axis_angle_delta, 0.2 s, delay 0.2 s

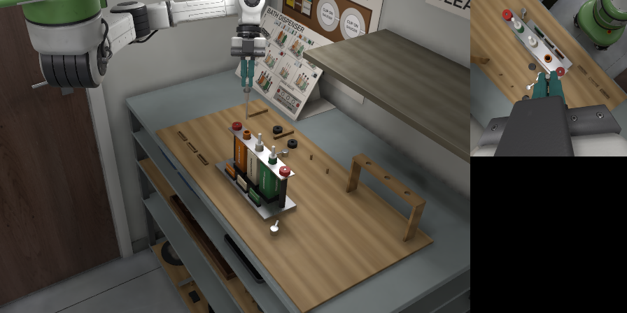R 797 74 290, -27 -41 -87, -83 55 0, 8. Base. Camera 154 -934 950, 41 68 -61, 86 -51 0

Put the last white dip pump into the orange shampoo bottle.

position: -2.4 -4.6 3.9; rotation: -0.83 0.52 0.22 16.3; gripper: 0.0
base: 0.0 0.0 0.0
